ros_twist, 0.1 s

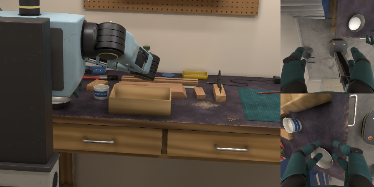R 442 -45 92, 41 -4 -91, -91 9 -42, 26, tips 19 -21 131, 19 21 131, -19 21 131, -19 -21 131. L 410 276 339, 0 0 -100, 0 -100 0, 112, tips 19 66 131, 19 -66 131, -19 -66 131, -19 66 131. Camera -1311 -427 646, 95 6 -30, 8 -100 3

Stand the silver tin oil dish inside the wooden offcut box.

right_twist: {linear: {x: -0.006, y: 0.192, z: -0.026}, angular: {x: -0.02, y: 0.00, z: -0.05}}
right_gripper: {position: 0.026}
right_thumb: {thumb_x: 0.000, thumb_y: 0.000, thumb_z: 0.000}
right_index: {index_x: 0.000, index_y: 0.000, index_z: 0.000}
right_middle: {middle_x: 0.000, middle_y: 0.000, middle_z: 0.000}
right_ring: {ring_x: 0.000, ring_y: 0.000, ring_z: 0.000}
left_twist: {linear: {x: 0.000, y: 0.005, z: -0.001}, angular: {x: 0.00, y: 0.00, z: 0.00}}
left_gripper: {position: 0.112}
left_thumb: {thumb_x: 0.000, thumb_y: 0.000, thumb_z: 0.000}
left_index: {index_x: 0.000, index_y: 0.000, index_z: 0.000}
left_middle: {middle_x: 0.000, middle_y: 0.000, middle_z: 0.000}
left_ring: {ring_x: 0.000, ring_y: 0.000, ring_z: 0.000}
